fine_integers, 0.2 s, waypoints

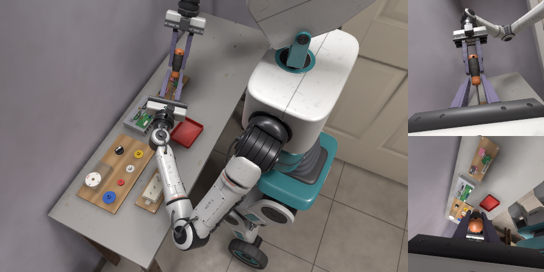R 458 -21 1020, -5 55 -83, -91 -37 -19, 33. L 451 8 992, 37 -93 5, -91 -37 -20, 34. Base. Camera -46 654 1887, 27 -46 -85, -87 -50 -1
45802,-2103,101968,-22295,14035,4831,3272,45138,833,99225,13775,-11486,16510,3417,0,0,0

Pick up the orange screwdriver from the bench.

45794,-2094,101986,-22282,14025,4823,43,45134,831,99225,13758,-11486,16517,4649,-16,-1,0
